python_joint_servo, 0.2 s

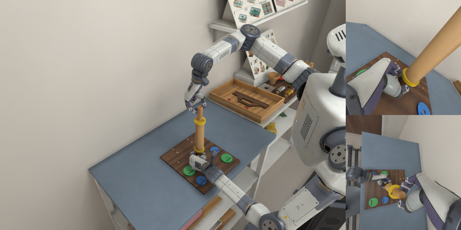R joints 117 37 -110 96 104 -77 42, 532 -145 363, -42 -10 -90, 87 22 -43, 23, tips 14 27 124, 24 67 125, 6 65 125, -10 43 56, -22 42 51. L joints 26 13 -57 78 55 -12 49, 532 -138 67, -6 -92 -38, -100 7 0, 11, tips 15 -27 124, 16 -61 125, 7 -45 63, -10 -42 56, -22 -41 51. Torso joints 858. Base. Camera 480 733 1009, 16 -77 -61, -99 -16 -5
right.servo_j([2.049, 0.639, -1.919, 1.673, 1.816, -1.338, 0.728])
right.gripper.move(0.023)
right.move_thumb(0.014, 0.027, 0.124)
right.move_index(0.024, 0.067, 0.125)
right.move_middle(0.006, 0.065, 0.125)
right.move_ring(-0.010, 0.043, 0.056)
right.move_little(-0.022, 0.042, 0.051)
left.servo_j([0.452, 0.232, -0.996, 1.364, 0.956, -0.209, 0.859])
left.gripper.move(0.011)
left.move_thumb(0.015, -0.027, 0.124)
left.move_index(0.016, -0.061, 0.125)
left.move_middle(0.007, -0.045, 0.063)
left.move_ring(-0.010, -0.042, 0.056)
left.move_little(-0.022, -0.041, 0.051)
torso.move(0.858)
base.move(0.000, 0.000, 0.000)

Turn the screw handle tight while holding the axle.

right.servo_j([2.120, 0.614, -2.007, 1.699, 1.809, -1.379, 1.301])
right.gripper.move(0.008)
right.move_thumb(0.017, 0.036, 0.122)
right.move_index(0.023, 0.062, 0.124)
right.move_middle(0.006, 0.061, 0.124)
right.move_ring(-0.010, 0.044, 0.055)
right.move_little(-0.021, 0.041, 0.051)
left.servo_j([0.450, 0.229, -0.991, 1.365, 0.949, -0.213, 0.860])
left.gripper.move(0.000)
left.move_thumb(0.021, -0.063, 0.109)
left.move_index(0.023, -0.026, 0.107)
left.move_ring(-0.010, -0.043, 0.056)
left.move_little(-0.021, -0.041, 0.051)
